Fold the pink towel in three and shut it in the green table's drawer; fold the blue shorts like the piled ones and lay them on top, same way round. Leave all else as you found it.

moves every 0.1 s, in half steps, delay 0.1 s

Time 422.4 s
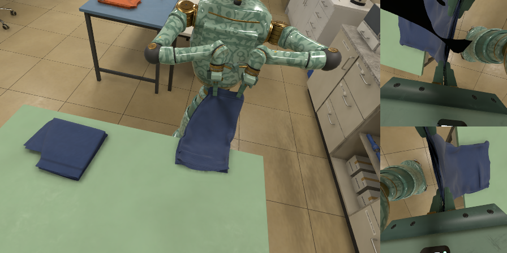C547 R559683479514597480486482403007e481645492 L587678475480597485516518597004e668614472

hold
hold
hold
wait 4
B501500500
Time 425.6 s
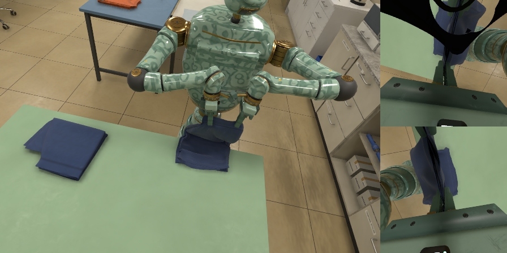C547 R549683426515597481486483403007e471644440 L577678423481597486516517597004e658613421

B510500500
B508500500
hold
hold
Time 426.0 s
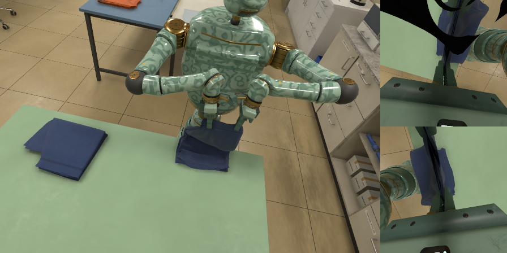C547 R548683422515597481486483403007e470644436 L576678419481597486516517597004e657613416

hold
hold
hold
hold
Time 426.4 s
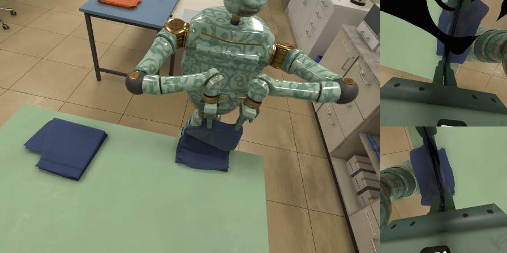C547 R548682423515597481486483403007e470644436 L576678419481597486516518597004e657613416

hold
hold
hold
hold
R501512496510500499500 L500512494510500499500
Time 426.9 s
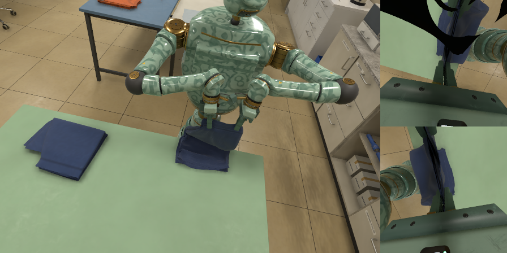C547 R548683423515597481486483403007e470644436 L576678419481597486516517597004e657613416

R500524492520500496500 L500524487520500496500
R500530487524500495500 L502530485524500497500
R500530487522500496500 L500530485522498498500
R501530489522500498500 L502530485522498498500
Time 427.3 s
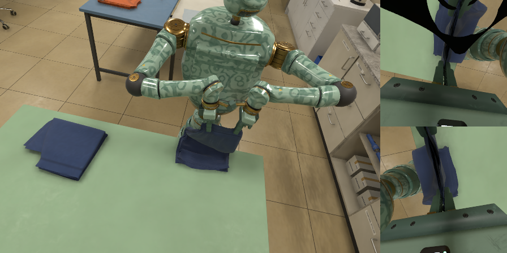C547 R548687421517598492485494401007e470647437 L576682417482598497516506599004e657617416

R499528490522502498500 L502530485522500496500
R499528490524502495500 L500530485522500496500
R499528488524500495500 L500528485524500497500
R499528488522500496500 L502528485524500497500
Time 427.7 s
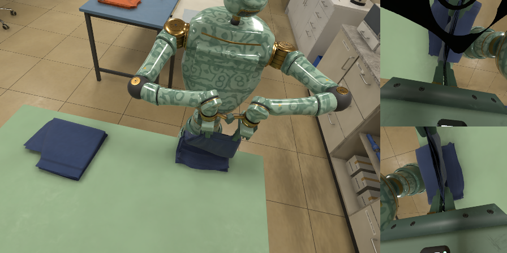C547 R549693418519598509485512402007e472652437 L576689413485598514515489598004e655622414

R500530487520500498500 L502530485522498496500
R500530485516500497500 L501532481513498496500
R498532480510500499500 L500532477508500498500
R498532478506500498500 L499532475506500500500
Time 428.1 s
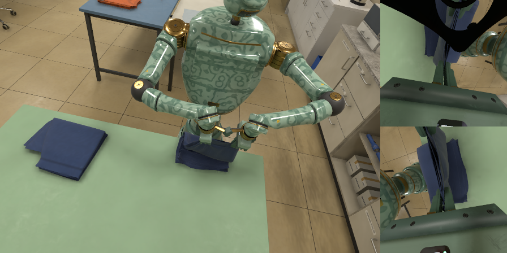C547 R549700415521595523486527405007e475655437 L576696409487595528514473595004e651627413

R498534478506500498500e520522505 L501534475506500498500
R498534478506500500500e522522504 L500534477506500498500
R498532478504500501500 L500534477506500498500
R496532478504500499500 L499534475506500498500
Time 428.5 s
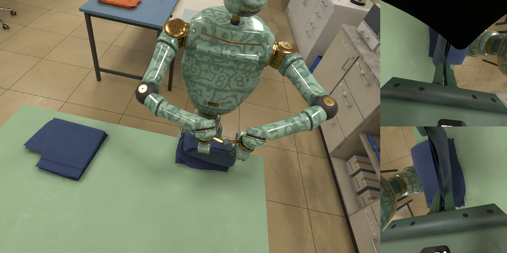C547 R548707409522593529486532406007e479659438 L575703404487593533514468594004e647632412

R497532476506500498500 L501532475506500498500
R497534476506500500500 L499532475506500498500
R498532478504500501500 L499532475504500499500
R496528480502500499500 L500530479504500499500
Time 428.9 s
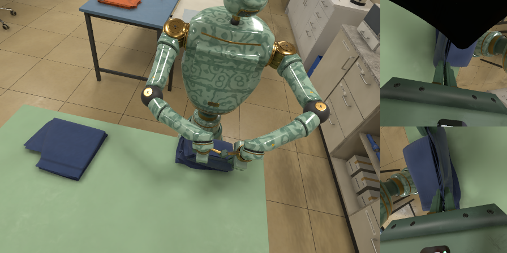C547 R548715404523592533486537408007e485662437 L575711399488592538514463592004e641638411

R496526480502500499500 L501526481
R497524482502500499500 L499524482502500499500
R495524483 L499524484
R495524483502500501500 L499524484501500498500
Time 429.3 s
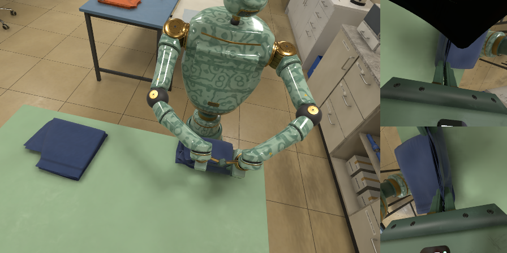C547 R548721400523591536487539409007e491663437 L574717394488590541514461591004e636642411

R497522484 L499524482501500498500
R497522482502502499500 L501522481502500499500
R497524482 L501522481502500499500
R497524482502500499500 L499524482
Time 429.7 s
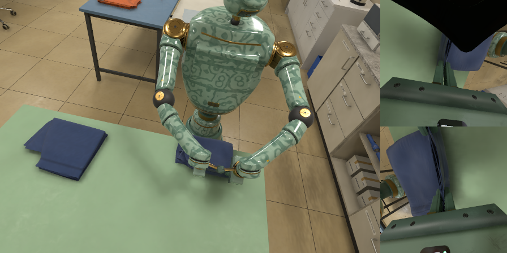C547 R547726396524590537486541410007e497663436 L574722390488590543514459590004e631646411

R495522485 L499522484501500498500
R497512490501500502500 L502514491
hold
R498498499
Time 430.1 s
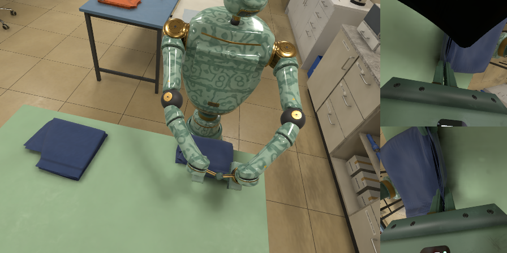C547 R547731393524589539486543411007e506661435 L573727387489589544514457589004e625650412

hold
R498498499498500501506 L502498499500500500510
L502498499500500500505
R498498501500500500505 L502498499500500500503
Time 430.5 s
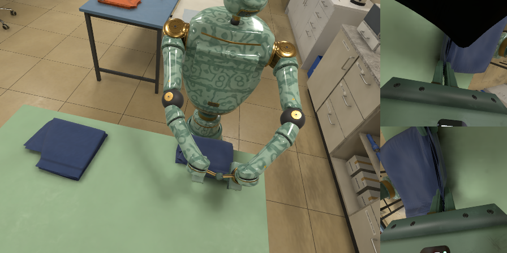C547 R546731393524589538486542410013e506661435 L573727387489589544514458590014e625650412

hold
R500498500500500500508 L500498500499502498510
L500498500
R500500500498500501500
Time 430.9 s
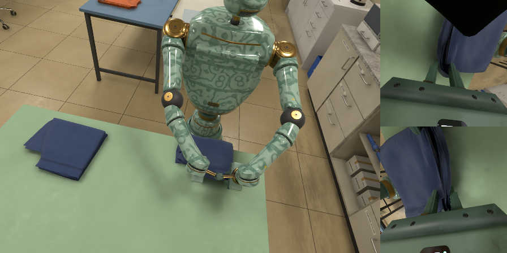C547 R546731393524589539486542410026e506661435 L573727387489589544514457589026e625650412

L502498499
R498498501 L501498498498500501500
R498496492 L500496492
R498494486498500501500 L496492487496500501500
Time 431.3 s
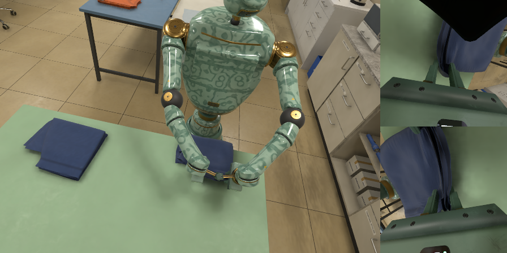C547 R546731392523590538486542410026e505661435 L574727386490589544514458590026e625649411

R497492484496500501500 L495492485
R497492482496500501500 L497492484496500501500
R497492482496500501500 L497492482
R499492482496500501500 L497492482496500501500
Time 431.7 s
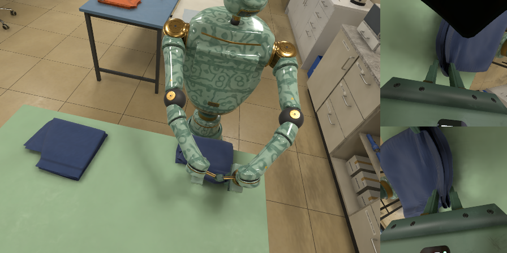C547 R545730389523590536486540409026e509658434 L573726383489590542514460591026e623649411

R497492482496500501500 L497492484496500499500
R499490482496500501500 L497490484496500499500
R500484485492500500500 L499484488492500500500
R499476488488500501500 L500476492488500501500
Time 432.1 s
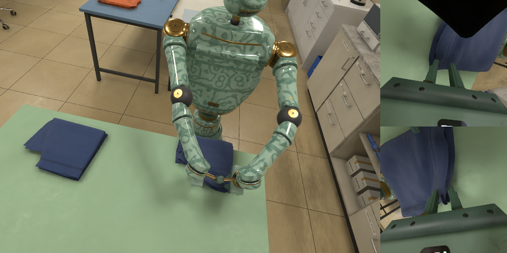C547 R545728385522591534486537408026e516653432 L572724379489591539514462592026e620648411

R494472493486500502500 L498470494486500502500e540468493
R498470494484500503500 L498466494485500505500
R500468492484500503500 L500466494485500505500
R500466492484500503500 L500466494484500503500
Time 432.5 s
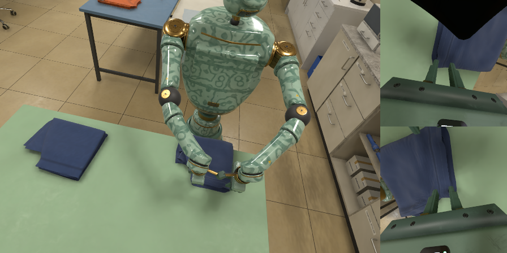C547 R544722383521595524485527405026e501657433 L572718377487595530515472595026e628642409

R499466490484500503500 L498466492484500503500
R497468490484500503500 L496466493484500503500
R498476494488500501500 L499474496490500501500
R499488498 L500488500496500501500
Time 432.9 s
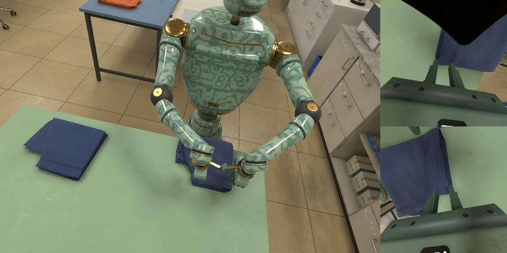C547 R544715380519597512485515402026e494657433 L572711375485597518515484598026e634637409

hold
L500500500500500500500
hold
B496500500
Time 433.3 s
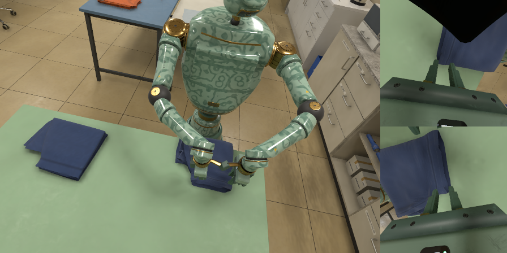C547 R544714380519598510485513402026e492656433 L572709375485598516515486598026e635636409

B487500500
B475499500
B463499500
B452499500
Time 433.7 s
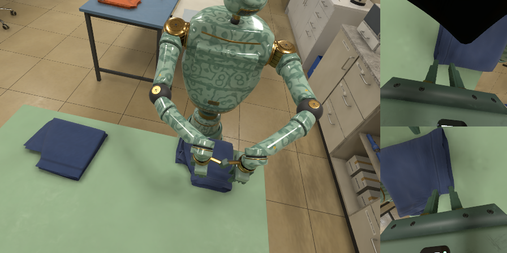C547 R545714385519598511485514402026e493656439 L572710380485598516515486598026e636636415

B444499500
B439499501
B437499501
B437499500
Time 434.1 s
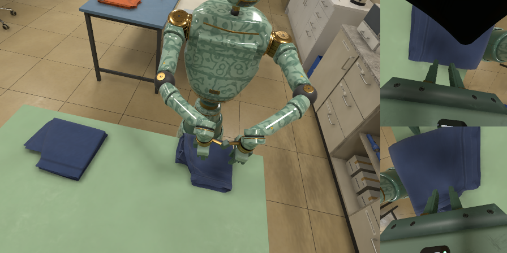C547 R548714408519598510485513402026e496656461 L576709403485598516515486598026e639636437

B440499500
B446499500
B454499500
B464499500
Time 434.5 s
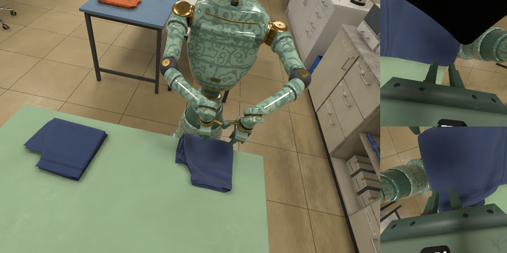C547 R552714434519598510485513402026e500656487 L579709430485598516515487598026e643636463

B476499501
B489500500
hold
hold
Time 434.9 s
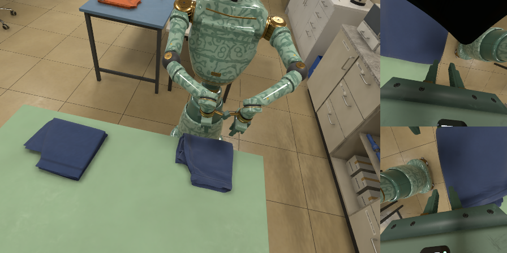C547 R553713446519598510485513402026e501656498 L581709441485598516515487598026e644636475

hold
hold
hold
hold
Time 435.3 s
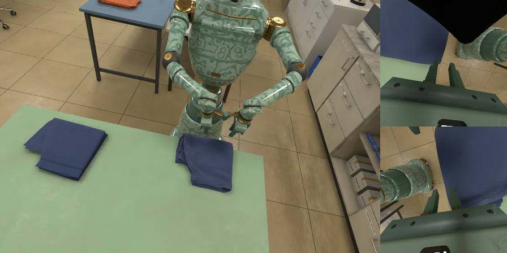C547 R553714445519598510485513402026e501656498 L581709440485598516515486598026e644636474

R493504506488500503509 L500506506488500501509
R487506512474500505518 L498512513473500502518
R485506519468500505500 L497512518468500503500
R486504517470500505509 L494510516470500503509
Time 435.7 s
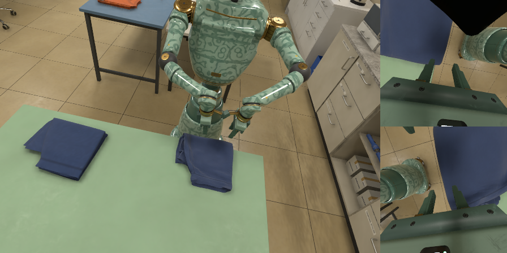C547 R552715446516599501485504401044e496659500 L581711441485599507515496599044e648636475

R486508515471500507500 L496514516470500503500
R486506515471500507509 L496514516470500505509
R486506517470500505500 L497514518470500505500
R486506517470500505509 L496512516470500503509
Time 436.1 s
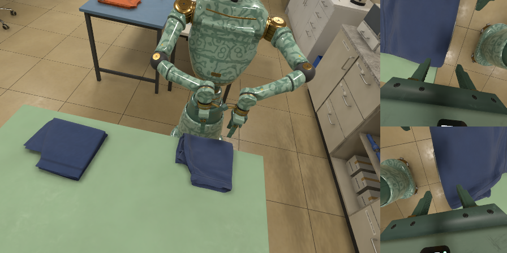C547 R548716450512597479485481403062e485663506 L580714445482597484515519597062e654636477

R484506517471500507500 L496512516468500503500
R486508517471500507509 L496514516468500503509
R486506515471500507500 L496514516470500503500
R486508515471500507500 L494514514470500503500
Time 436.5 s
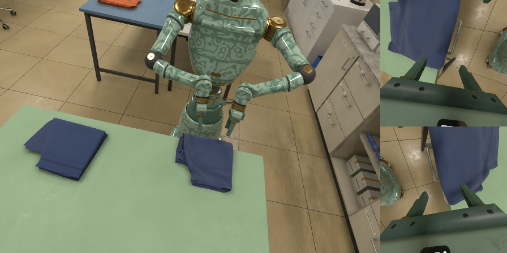C547 R545717453508590458486459410080e479667512 L579717448480590462513541590080e657641479

R486512510470500505500 L494514508470500505500
R487518504472498504500 L494518502472502504500
R485520500474500504500 L494520500474502504500
R487520500474500505500 L494520500474500504500e491536511
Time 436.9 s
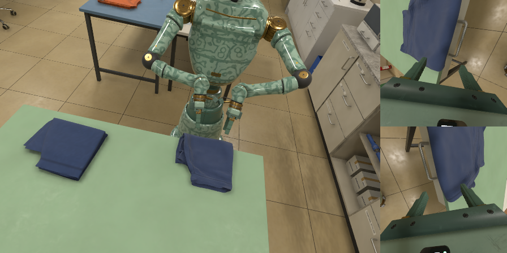C547 R542720455505579440488440421080e474672519 L578720450477580444512560579080e657649481

R488520501474500505500 L494520500472500504500
R486520502472500504500 L494520500472500504500
R485520500472500504500 L494520500474500504500
R485520500474500504500 L494520500474502504500
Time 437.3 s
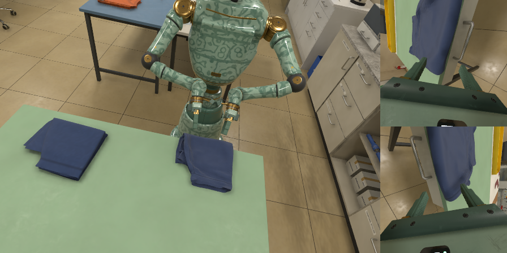C547 R539725455502566425490426434080e473676525 L576725450475566429510574566080e655658484

R488520501474498504500 L494520502474502504500
R488518501474498504500 L494520502474500504500
R486520502474500504500 L494520500474500504500
R488518501474500504500 L494518500476500505500
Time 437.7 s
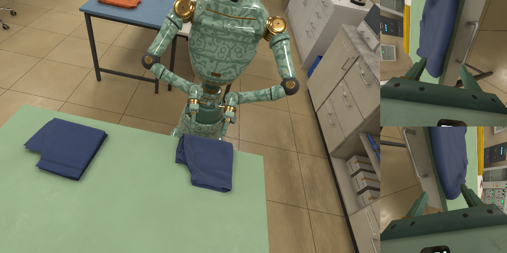C547 R536729455501551414492414449080e473680530 L575729449474551418508586551080e652666488

R494510502484500503500 L496510501484502503500
R498502501494500502500
hold
hold
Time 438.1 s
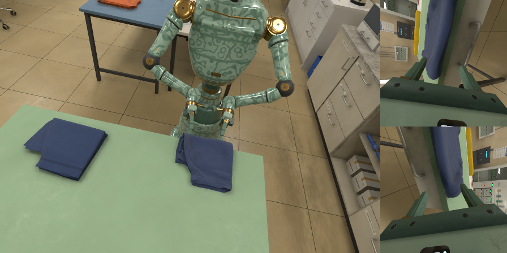C547 R535732455500540408494409460080e474682533 L574732449472540413507591540080e650671491

R499498490 L499500490e493494492
R498496478 L496498478e488490489
R496496472 L494498473e489490491
R496496472 L494498473501498502500e490492493
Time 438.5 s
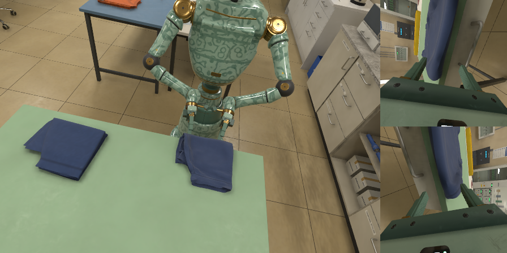C547 R534732453500540408494409460080e474682531 L574732447473540413507591540080e649670490

R496496474 L496498474e491494492
R495496474 L496500474e491492492
R495498474 L496500474
R495496476 L495498476500500500487
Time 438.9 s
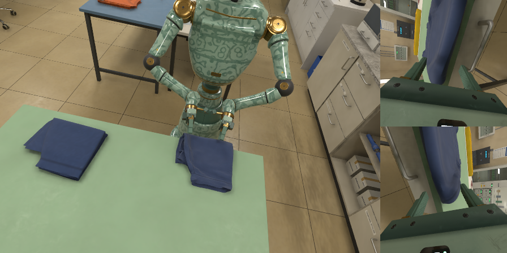C547 R533731447500540408494409460080e475680528 L573732441473540413505591540080e647668488

R498496486 L496496487
L498496494500500500484
L500496500
L502496499500500500487
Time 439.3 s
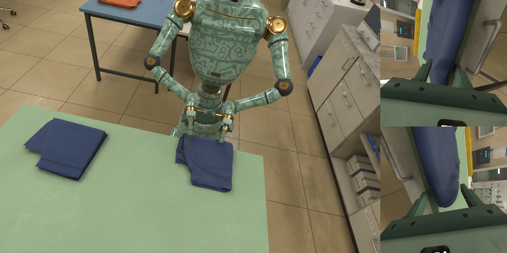C547 R533731444500540408494409460080e476679527 L572732438473540413505591540053e646667487

L500494500
R500500500 L499494498500500500494
L499496496
L498500494500500500491
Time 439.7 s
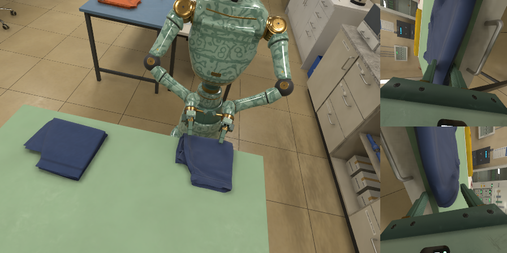C547 R533731444500540408494409460080e476679527 L572731437473540413506591540034e646667487

L498500492
L498498492500500500496
L498498492
L500498492
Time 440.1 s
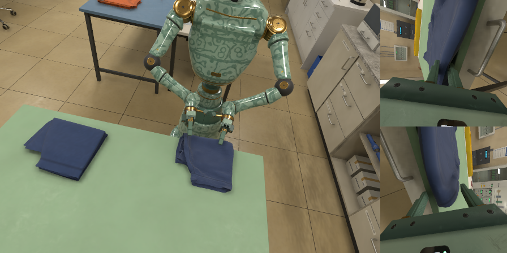C547 R533731444500540408494409460080e476679527 L572731436473540413506591541022e646667487

hold
L499500498
L500500500500500500490
L500500500500500500490
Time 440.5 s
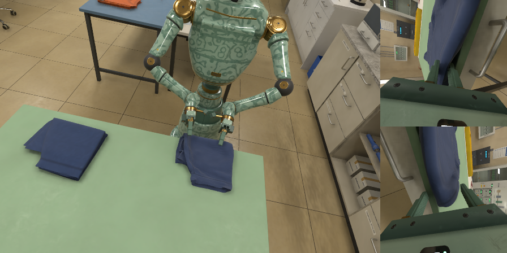C547 R533731444500540408494409460080e476679527 L571731435473540413506591540022e645666487

L500500500500500500492
L498500501500500500492
hold
L501500502500500500494
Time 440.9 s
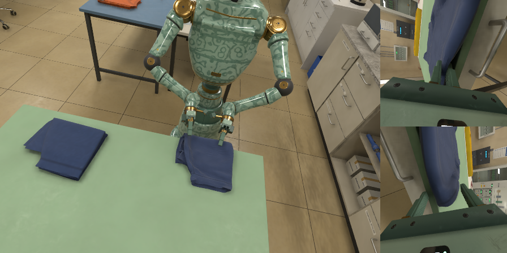C547 R533731444500540408494409460080e476679527 L571731435473541413506591541012e645666487

L501502502500500500494
hold
L500500500
hold
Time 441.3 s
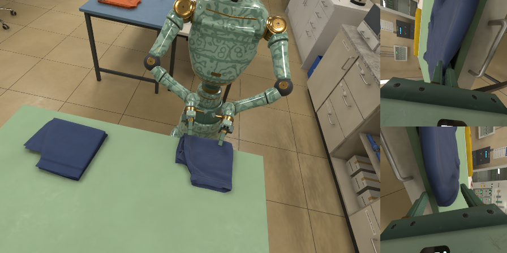C547 R533731444500540408494409460080e476679527 L571731435473541413506591541008e645667487

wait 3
L502498506
L501498512
L503498516
L503498516
L502500514498500499500
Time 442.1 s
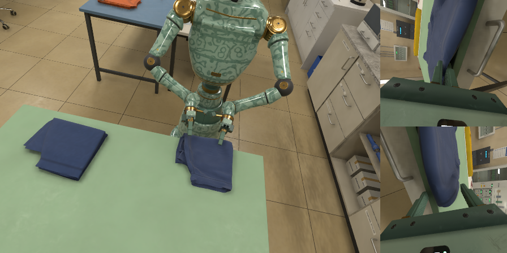C547 R533731444500540408494409460080e476679527 L572731437473541413506591541008e646667487

L501500516e502500499
L501498516500502500500
L502498514
L503498510
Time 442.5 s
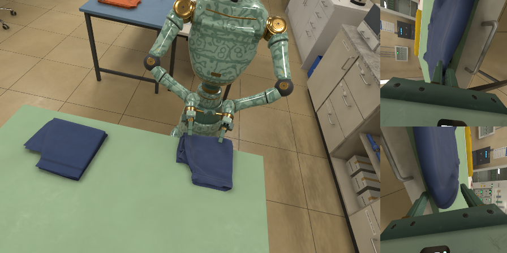C547 R533731444500540408494409460080e476680527 L572731440473540413506591540008e646668487

hold
hold
hold
R502500501500500500488
R502498499500500500475
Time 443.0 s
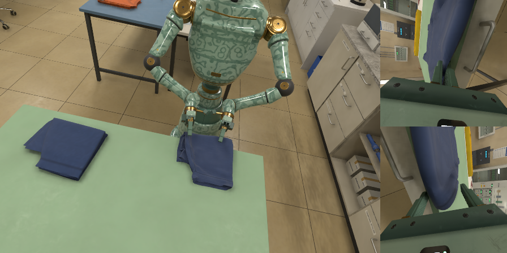C547 R533731444500540408494409460080e476679527 L572731441473540413506591540008e647668488

R502498499
R502498499500500500490
R502498499500500500490
R501496498500500500490
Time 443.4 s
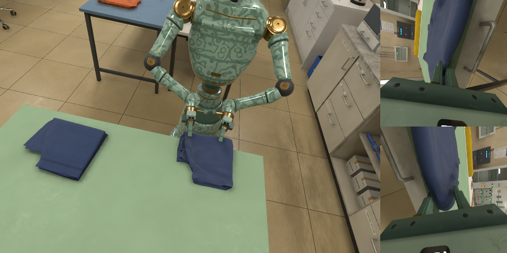C547 R533731443500540409494409460045e476680526 L572731441473540413506591540008e647668488

R501498496
R500498492500500500490
R501498489
R502500491500500500496
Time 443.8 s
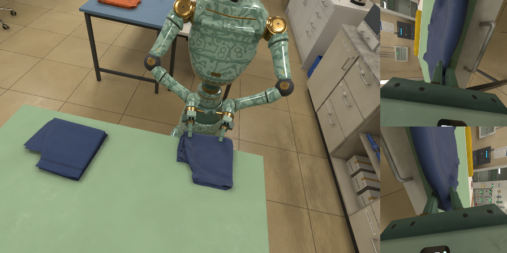C547 R533731443500541409494409459027e476679526 L572731441473540413506591540008e647668488

R500500492
R498498492
hold
hold
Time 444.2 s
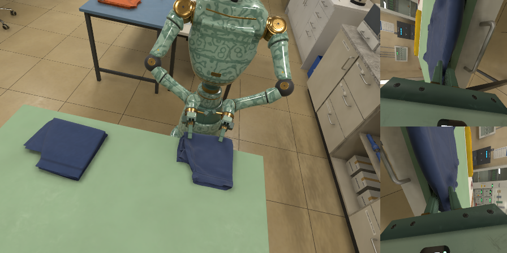C547 R533731440500541409494409459023e477679525 L572731441473540413506591540008e647668488

R500500500500500500490
R500500500500500500490
hold
R501500502500500500494
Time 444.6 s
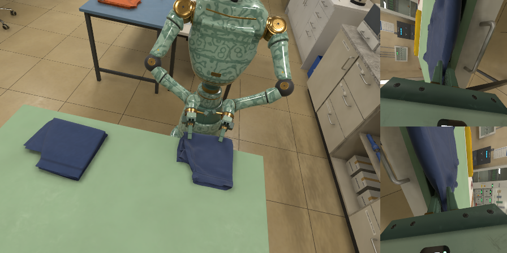C547 R533731440500541409494409459014e477679525 L572731441473540413506591540008e647668488

hold
hold
R500500500
hold
hold
R500500500
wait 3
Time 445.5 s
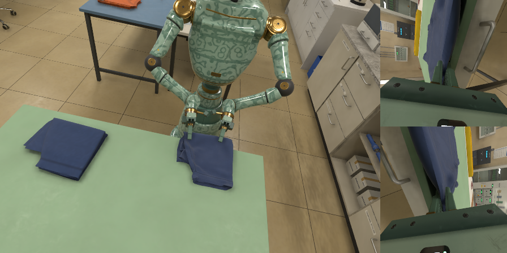C547 R533731440500541409494409459009e477679525 L572731441473540413506591540008e647668488

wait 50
R500486500 L499484498
R499472498500502500500e494490493 L498470494
R499466496499502502500e493488492 L500464492501502502500
R499468498499502502500e494490493 L500464492
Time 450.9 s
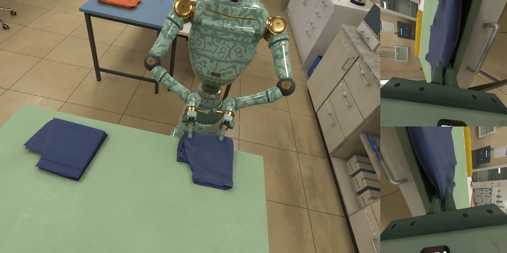C547 R533727440499541409494409459009e476678524 L572727440472540413506591540008e648666487

R499466498501504502500 L500464492499502502500
R499466498501504502500 L500464492499502502500
R499466498 L500462494501502502500
R499466496501502502500 L498462492501502502500
